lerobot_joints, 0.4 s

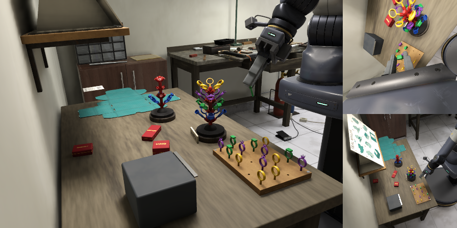R joints -19 19 118 -51 20 -59, 466 79 982, 55 -8 -83, -71 -56 -42, 21. Torso joints 521. Base. Camera 918 552 1151, -41 -84 -36, -89 46 -6
{"j1.pos": -18.9, "j2.pos": 18.7, "j3.pos": 117.7, "j4.pos": -50.7, "j5.pos": 19.5, "j6.pos": -58.9, "grip.pos": 19, "t1.pos": 521.4, "forward.pos": 0.0, "left.pos": 0.0, "turn_left.pos": 0.0}

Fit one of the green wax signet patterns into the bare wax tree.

{"j1.pos": -3.3, "j2.pos": 15.5, "j3.pos": 110.4, "j4.pos": -11.9, "j5.pos": 29.5, "j6.pos": -67.9, "grip.pos": 18, "t1.pos": 521.4, "forward.pos": 0.0, "left.pos": 0.0, "turn_left.pos": 0.0}
